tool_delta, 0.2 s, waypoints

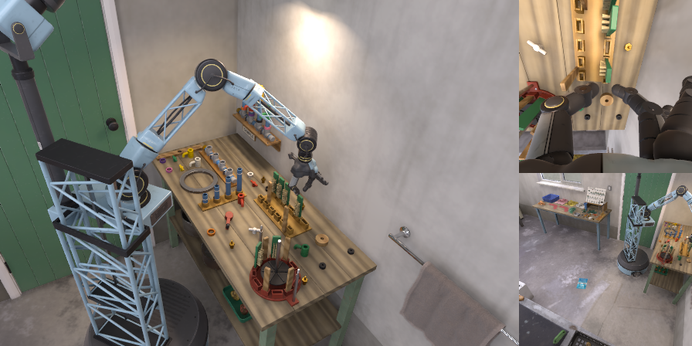R 243 1077 1342, 3 100 7, 84 -6 54, 21, tips 0 -23 175, 30 125 157, 0 21 178, -30 119 162. Base. Camera 1291, 3 59 80, 100 -5 0

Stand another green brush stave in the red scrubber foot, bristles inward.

R509510513500497503499t500500500i500500500m500500500r500506494 B500500500
